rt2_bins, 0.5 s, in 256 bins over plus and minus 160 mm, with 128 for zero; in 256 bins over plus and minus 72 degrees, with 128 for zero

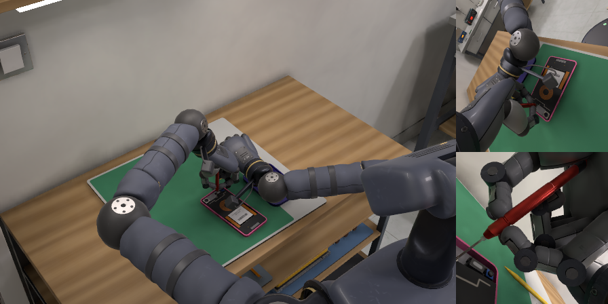R 718 37 835, 77 -5 -64, 62 31 72, 0, tips 35 65 102, 21 42 64, 5 40 64, -10 38 59, -22 38 55. L 593 110 843, 12 20 -97, 9 97 22, 0, tips 18 -36 107, 18 -57 108, 6 -45 64, -10 -42 56, -22 -42 51. Base. Camera -283 470 1796, 69 -31 -66, -39 -92 2

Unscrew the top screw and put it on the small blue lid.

0 128 128 128 128 128 128 255 128 128 128 128 128 128 128 128 128 128 128 128 128 128 128 128 128 128 128 128 130 255 127 128 127 128 128 128 128 128 127 128 128 128 128 128 128 128 128 128
